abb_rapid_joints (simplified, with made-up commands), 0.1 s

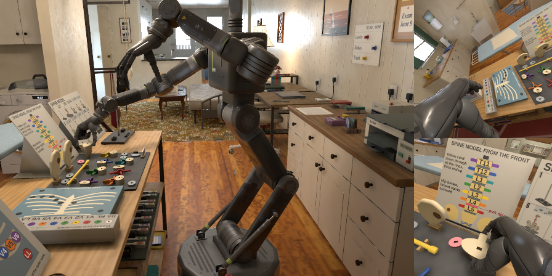R joints 51 29 -60 54 51 -35 47, 635 -226 839, 12 40 -91, 96 -28 0, 41, tips 15 7 125, 15 83 126, 6 44 74, -10 40 66, -21 39 60. L joints 73 70 -45 112 72 -90 35, 424 356 1185, 0 1 -100, -100 0 0, 96, tips 15 12 123, 21 -106 124, 4 -106 125, -13 -107 122, -28 -104 102. Torso joints 367. Base. Camera 557 1439 1297, -29 -92 -27, -95 31 -2
T_ROB_R: MoveAbsJ [51.4,29.3,-59.5,53.7,51.4,-35.3,47.3], v10, fine, tool0;
T_ROB_R: g_MoveTo 41.3;
T_ROB_R: Set_thumb [15.5,6.8,124.9];
T_ROB_R: Set_index [15.5,82.5,125.7];
T_ROB_R: Set_middle [6.3,43.7,73.9];
T_ROB_R: Set_ring [-9.8,40.2,66.1];
T_ROB_R: Set_little [-21.2,39.2,60.0];
T_ROB_L: MoveAbsJ [72.6,69.8,-44.8,111.6,72.4,-90.4,34.7], v10, fine, tool0;
T_ROB_L: g_MoveTo 96.0;
T_ROB_L: Set_thumb [15.1,12.0,123.1];
T_ROB_L: Set_index [21.1,-105.7,124.2];
T_ROB_L: Set_middle [4.0,-106.2,125.3];
T_ROB_L: Set_ring [-12.5,-106.9,121.6];
T_ROB_L: Set_little [-28.1,-104.4,102.2];
Set_torso [366.7];
Set_base [0.0,0.0,0.0];

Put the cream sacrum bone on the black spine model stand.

T_ROB_R: MoveAbsJ [51.4,29.3,-59.5,53.8,51.4,-35.4,47.4], v10, fine, tool0;
T_ROB_R: g_MoveTo 37.8;
T_ROB_R: Set_thumb [15.5,8.0,124.9];
T_ROB_R: Set_index [15.5,78.5,125.7];
T_ROB_R: Set_middle [6.3,43.7,74.0];
T_ROB_R: Set_ring [-9.6,40.1,66.1];
T_ROB_R: Set_little [-21.0,39.2,60.1];
Set_base [0.1,0.0,0.0];
